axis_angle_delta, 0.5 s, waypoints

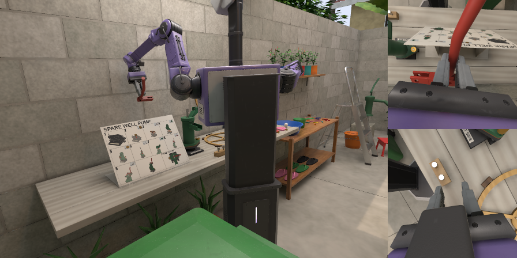R 381 -57 959, -11 49 -87, 98 21 0, 36. L 356 438 1205, -42 -21 -89, -39 92 -3, 16. Base. Camera -929 364 1282, 96 -16 -23, -17 -98 -5

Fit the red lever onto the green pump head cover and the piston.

right position: 0.0 -0.1 0.0; rotation: 0.97 -0.21 -0.11 0.1
left position: 3.7 -12.9 2.7; rotation: 0.01 0.37 -0.93 61.2; gripper: 0.0
base: 0.0 0.0 0.0
